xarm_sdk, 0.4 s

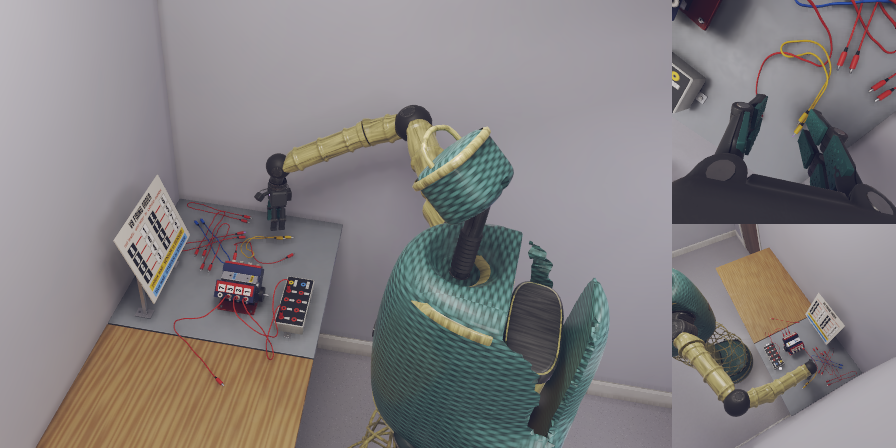R 722 -573 140, 0 7 -100, 59 -81 -6, 53. Base. Camera 56 934 1534, 21 -73 -65, -94 -34 8
arm.set_servo_cartesian([721.8, -573.0, 139.8, -176.7, -2.1, 36.0])
arm.set_gripper_position(403)
base.move(0.0, 0.0, 0.0)

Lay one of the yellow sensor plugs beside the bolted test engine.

arm.set_servo_cartesian([721.5, -641.9, 67.4, -179.6, -0.7, 14.0])
arm.set_gripper_position(438)
